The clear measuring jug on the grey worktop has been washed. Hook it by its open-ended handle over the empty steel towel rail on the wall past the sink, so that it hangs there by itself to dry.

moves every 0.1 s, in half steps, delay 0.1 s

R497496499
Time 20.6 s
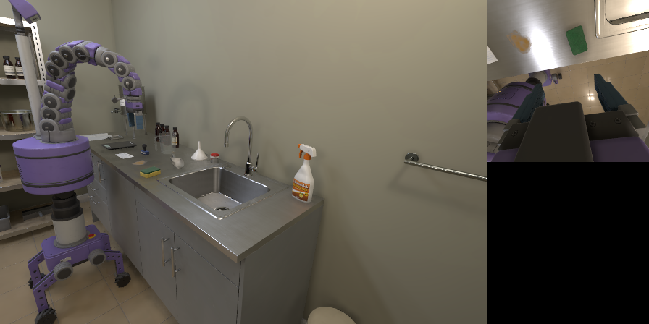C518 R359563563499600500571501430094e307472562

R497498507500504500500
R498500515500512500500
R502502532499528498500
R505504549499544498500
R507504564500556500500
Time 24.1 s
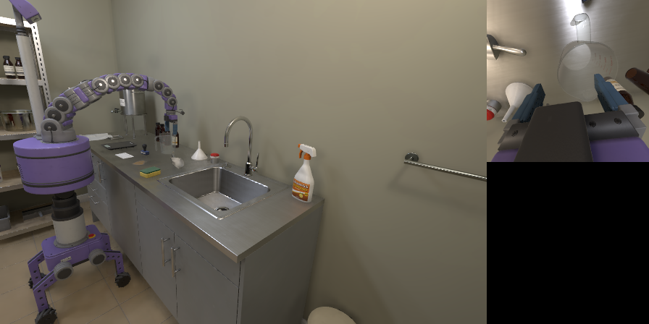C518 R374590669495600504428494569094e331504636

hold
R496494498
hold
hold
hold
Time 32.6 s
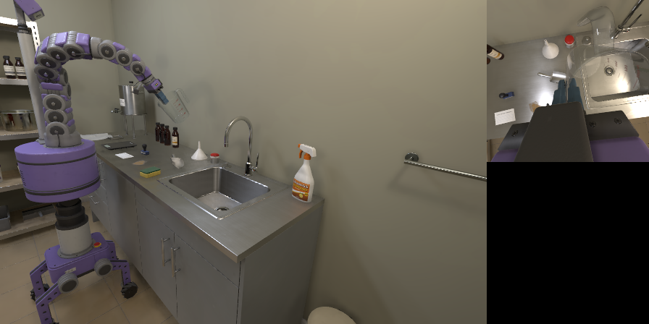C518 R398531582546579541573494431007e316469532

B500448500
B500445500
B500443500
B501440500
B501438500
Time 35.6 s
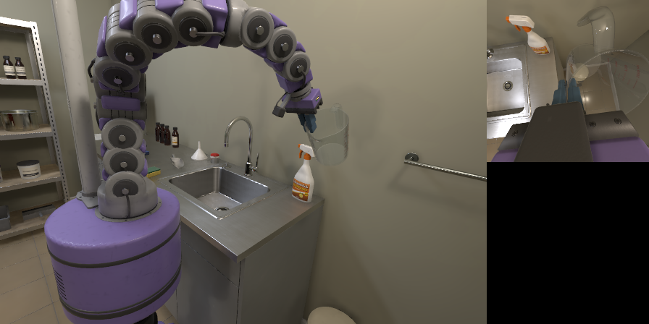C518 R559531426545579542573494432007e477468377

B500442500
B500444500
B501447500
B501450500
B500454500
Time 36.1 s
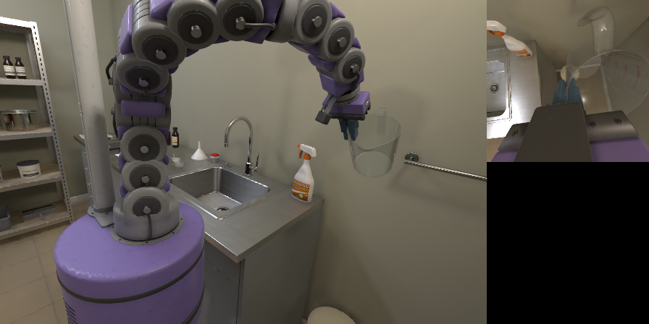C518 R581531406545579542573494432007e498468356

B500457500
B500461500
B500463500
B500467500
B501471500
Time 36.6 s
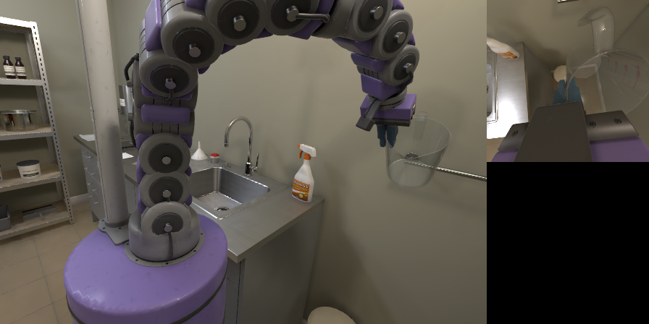C518 R595531391545579542573494432007e513468341

B500474501
B500478501
B500482500
B500485500
B500489500
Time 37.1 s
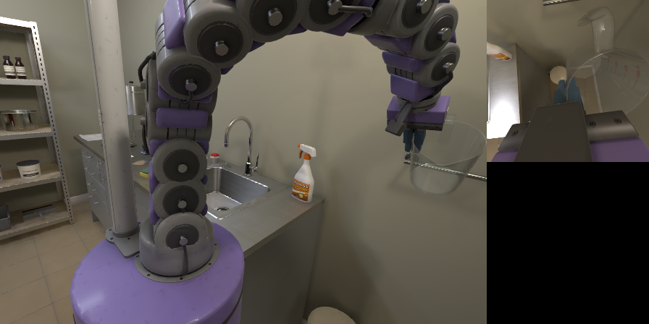C518 R604531384545579542573494432007e521468334

B500493500
hold
hold
hold
R504498507
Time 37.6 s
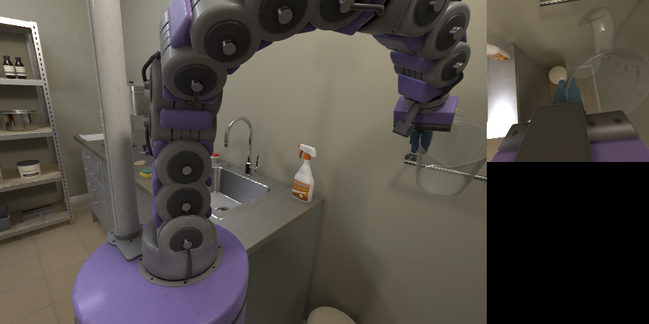C518 R604531383546579542573494432007e522468332

R519502514
R539508532500502500500
R555514546500504500500
R566516555501504497500
R572516561501506497500
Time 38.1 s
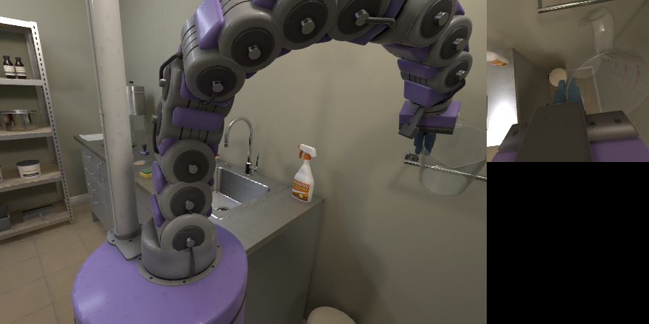C518 R617534392545579541572495431007e535471343

R574516564501506497500
R575516566501506497500
R569514560
R558512553501504497500
R541508538
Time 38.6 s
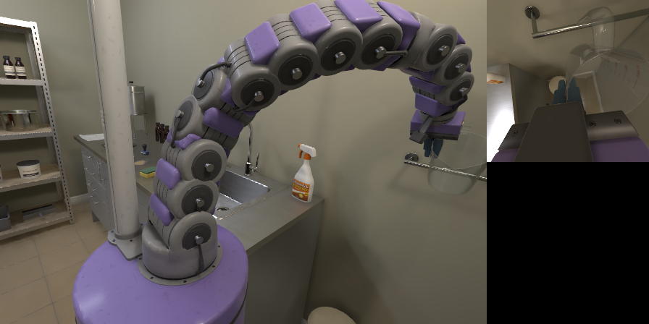C518 R636540408546580539569496428007e552478363

R524500523
R506496510
hold
hold
R497494499
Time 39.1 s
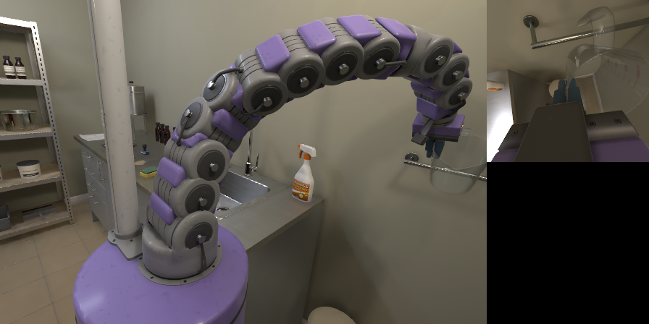C518 R640541412547579539569495427007e554480367

R498496501
R501502502
R505508504
R512522511502502499500
R519534519
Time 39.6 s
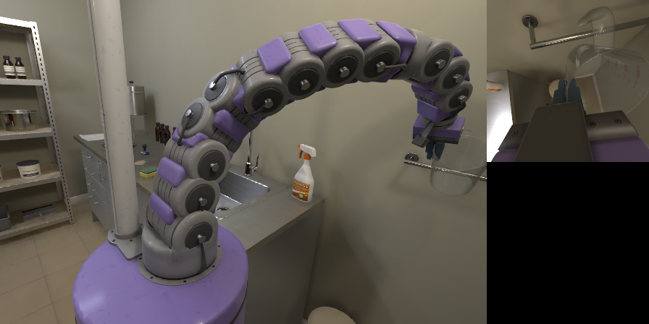C518 R642544413547579539568496427007e556483369

R525544524
R527552528
R525554529
R523556528
R523554528502502496500
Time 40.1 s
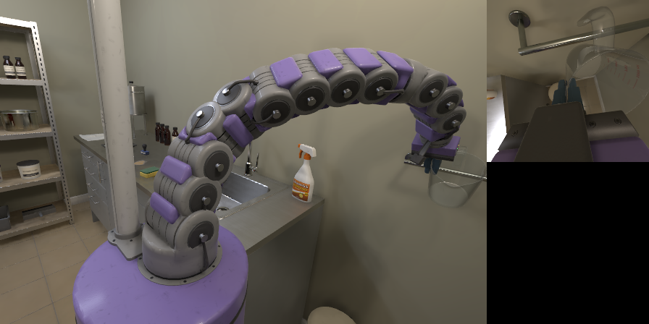C518 R650559420547579539568496427007e564494379

R523552528505500492500
R522550527508500490500
R522546524511500488500
R516534518511500488500
R510524512510500489500
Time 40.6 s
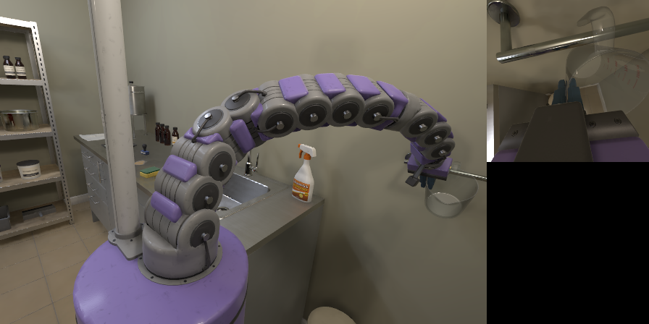C518 R656572427553572545568496427007e568507382

R505516511508500490500
R503512508506502491500
R500508504504500495500
R499502503502500496500
hold
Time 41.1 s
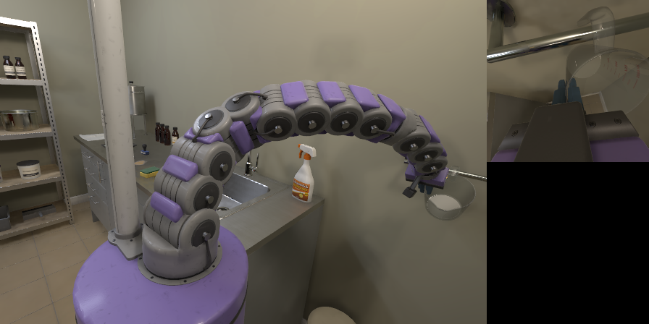C518 R658576429558566549567496426007e568511382

hold
hold
R496496500501498502540
R496496500501498502540
R496496500500500500540
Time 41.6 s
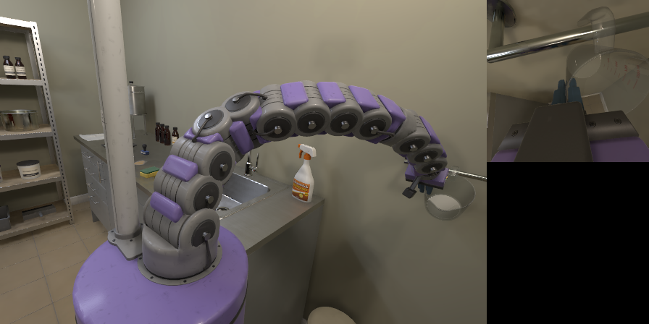C518 R658576429557566549567497426017e568511382

R493494497499500498540
R487486491499500498540
R480478484500500500540
R466460472500500500540
R452444462500500500540
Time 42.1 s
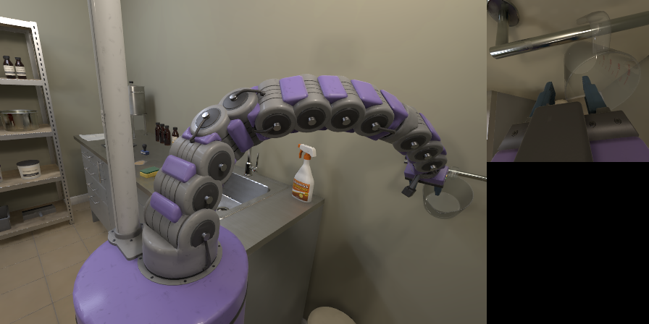C518 R654571426558566549567496426062e566506375

R442434454501500502532
R438430451
R441434455
R447438458
R462452470
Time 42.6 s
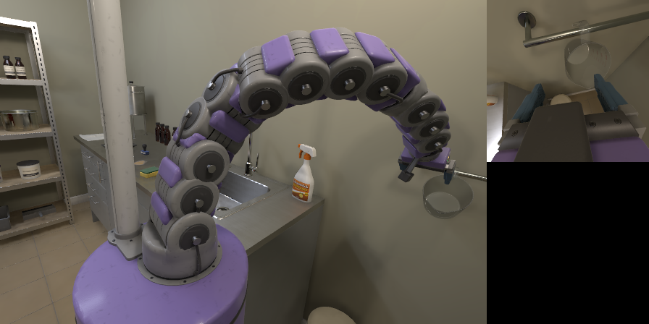C518 R639555414558565549567496425094e554488358

R474472481
R487486494
hold
hold
R497496499
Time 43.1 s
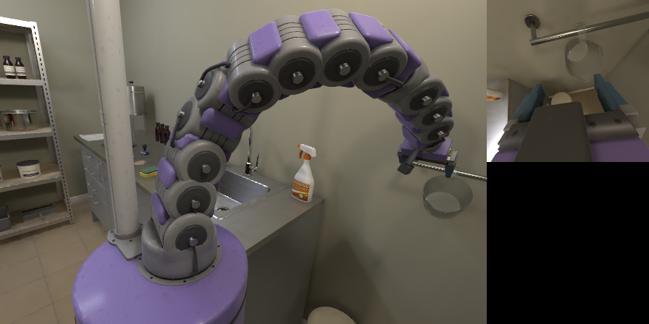C518 R637551411557566549567497426094e551485355

hold
hold
hold
hold
hold
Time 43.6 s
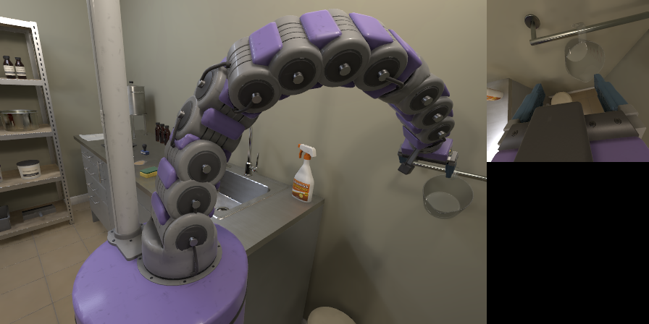C518 R637551411557566549567497426094e551485355

hold
hold
hold
hold
hold
